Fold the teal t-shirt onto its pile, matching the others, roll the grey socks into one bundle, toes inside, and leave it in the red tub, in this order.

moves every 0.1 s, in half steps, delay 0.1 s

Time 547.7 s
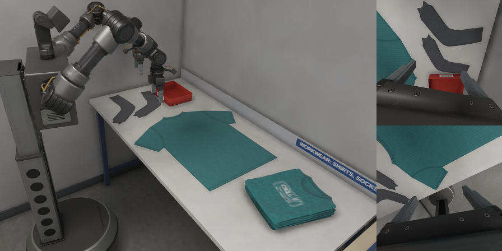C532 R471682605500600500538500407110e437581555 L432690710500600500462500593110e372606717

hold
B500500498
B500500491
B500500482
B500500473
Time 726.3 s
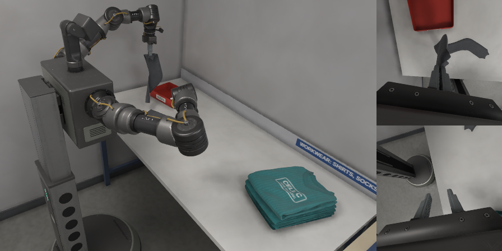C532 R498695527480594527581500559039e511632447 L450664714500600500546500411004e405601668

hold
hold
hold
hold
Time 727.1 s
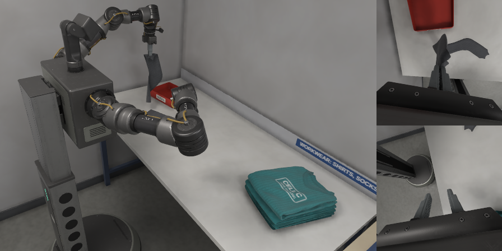C532 R498695527480594527581500559039e511632447 L450664714500600500546500411004e405601668

hold
hold
hold
hold
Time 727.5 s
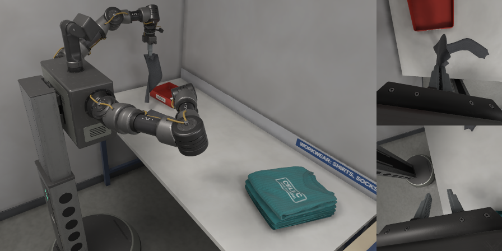C532 R498695527480594527581500559039e511632447 L450664714500600500546500411004e405601668

hold
hold
hold
hold
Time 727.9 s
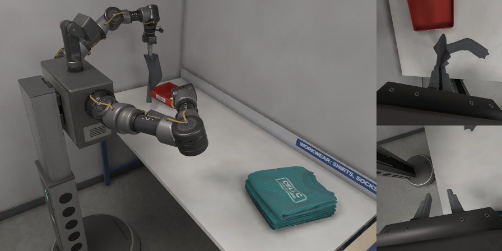C532 R498695527480594527581500559039e511632447 L450664714500600500546500411004e405601668

L500500500500502500500
L500500500500506500500
L500500500500512500500
L502500501500518500500
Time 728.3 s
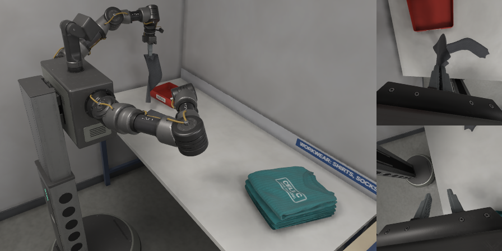C532 R498695527480594527581500559039e511632447 L450664714500600500544500410004e405601668

L502502501500524500500
L503506502500526500500
L502506504500526500500
L502508504500524500500
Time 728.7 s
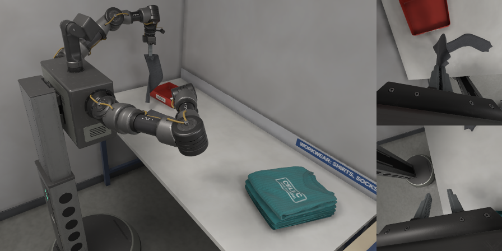C532 R498695527480594527581500559039e511632447 L450665714500600500529500404004e406602668

L503510502500524500500
L503510502500524500500e502508504
L503510502500524500500e502510504
L502512501500522500500
